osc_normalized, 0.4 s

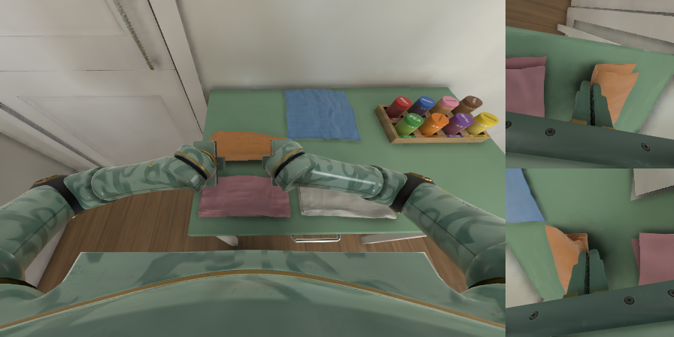R 426 -70 843, 57 0 -82, -82 0 -57, 3. L 424 117 840, 58 1 -82, 82 1 58, 2. Base. Head 0 62. Camera 159 0 1284, 47 0 -88, 0 -100 0

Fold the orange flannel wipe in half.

[-0.005, -0.005, 0.012, 0.001, 0.003, 0.015, 0.68, -0.002, -0.001, 0.012, -0.001, 0.002, 0.006, 0.78, 0.000, 0.000, 0.000, 0.000, 0.000]
